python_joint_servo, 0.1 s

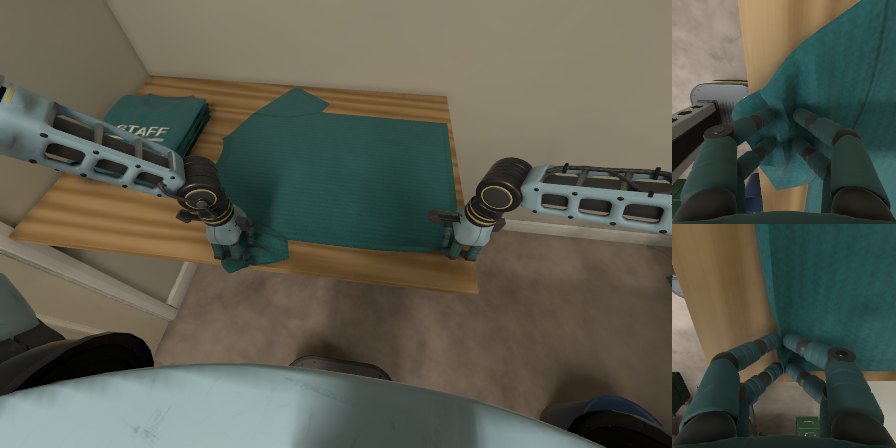R joints 100 49 -126 108 88 -61 57, 434 -220 814, 0 0 -100, 100 1 0, 2, tips 19 -11 129, 19 7 128, -19 9 129, -19 -9 129. L joints -51 136 16 124 -88 39 61, 366 267 816, 0 0 -100, 100 1 0, 18, tips 19 17 131, 19 -17 131, -19 -17 131, -19 17 131. Torso joints 678. Base. Head 8 58. Camera 120 9 1364, 52 7 -85, 14 -99 0
right.servo_j([1.749, 0.858, -2.205, 1.887, 1.527, -1.060, 0.991])
right.gripper.move(0.002)
right.move_thumb(0.019, -0.011, 0.129)
right.move_index(0.019, 0.007, 0.128)
right.move_middle(-0.019, 0.009, 0.129)
right.move_ring(-0.019, -0.009, 0.129)
left.servo_j([-0.892, 2.377, 0.275, 2.161, -1.535, 0.682, 1.068])
left.gripper.move(0.018)
left.move_thumb(0.019, 0.017, 0.131)
left.move_index(0.019, -0.017, 0.131)
left.move_middle(-0.019, -0.017, 0.131)
left.move_ring(-0.019, 0.017, 0.131)
torso.move(0.678)
base.move(0.000, 0.000, 0.000)
head.move(0.140, 1.012)

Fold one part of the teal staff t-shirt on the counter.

right.servo_j([1.747, 0.857, -2.205, 1.884, 1.529, -1.059, 0.989])
right.gripper.move(0.012)
right.move_thumb(0.019, -0.016, 0.131)
right.move_index(0.019, 0.015, 0.131)
right.move_middle(-0.019, 0.015, 0.131)
right.move_ring(-0.019, -0.015, 0.131)
left.servo_j([-0.901, 2.379, 0.276, 2.155, -1.536, 0.679, 1.068])
left.gripper.move(0.000)
left.move_thumb(0.019, 0.003, 0.125)
left.move_index(0.019, 0.005, 0.122)
left.move_middle(-0.019, 0.004, 0.122)
left.move_ring(-0.019, -0.005, 0.122)
head.move(0.142, 1.012)
